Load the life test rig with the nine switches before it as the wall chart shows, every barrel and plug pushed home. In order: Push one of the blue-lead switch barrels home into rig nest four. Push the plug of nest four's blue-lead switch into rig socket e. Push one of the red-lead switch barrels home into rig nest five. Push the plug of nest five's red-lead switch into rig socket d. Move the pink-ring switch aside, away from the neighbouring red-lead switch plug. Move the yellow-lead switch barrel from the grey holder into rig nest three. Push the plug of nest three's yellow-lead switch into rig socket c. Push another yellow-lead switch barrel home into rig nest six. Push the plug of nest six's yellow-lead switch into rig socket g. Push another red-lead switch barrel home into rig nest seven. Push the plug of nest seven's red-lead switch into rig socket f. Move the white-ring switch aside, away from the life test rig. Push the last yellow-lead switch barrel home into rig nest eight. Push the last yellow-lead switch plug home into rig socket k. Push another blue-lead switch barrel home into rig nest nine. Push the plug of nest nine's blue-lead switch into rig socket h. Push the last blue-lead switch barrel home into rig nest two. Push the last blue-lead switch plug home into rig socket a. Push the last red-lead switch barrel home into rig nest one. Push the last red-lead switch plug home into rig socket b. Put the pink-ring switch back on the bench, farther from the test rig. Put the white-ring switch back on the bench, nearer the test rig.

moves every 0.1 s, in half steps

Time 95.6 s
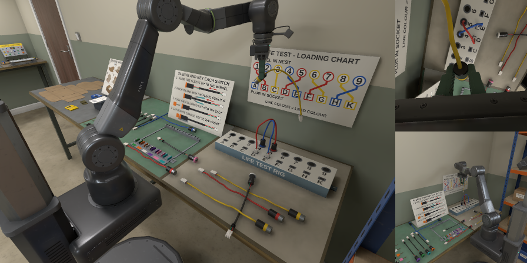C530 R564562453508600498467500406022e475501416

R505614530502498504500
R507620525
R508616519500500496500
R509602509497500488500
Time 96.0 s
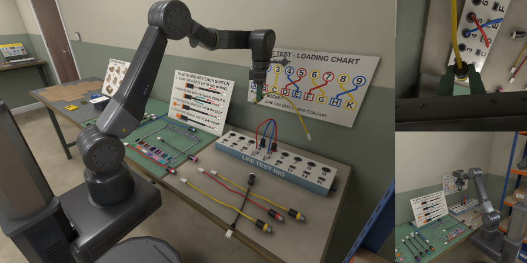C530 R566588459507600498468500405022e481507421

R508588499494500481500
R505576491491500471500
R501570490488500463500
R497562492485500457500
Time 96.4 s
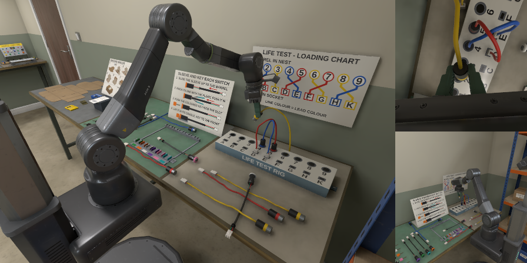C530 R568606458526596492468500405022e480508425

R496552496485500457500
R494546501488500459500
R492542503488500461500
R490540503488498467500
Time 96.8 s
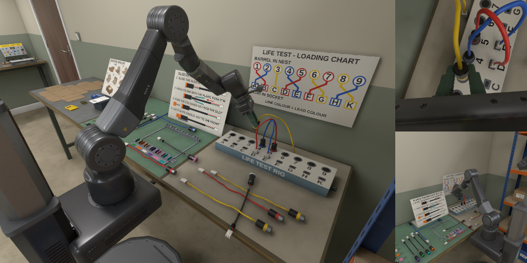C530 R567617458553583482467500405022e478509430

R490538503491498473500
R492538501494500479500
R494536503496500482500
R496530500
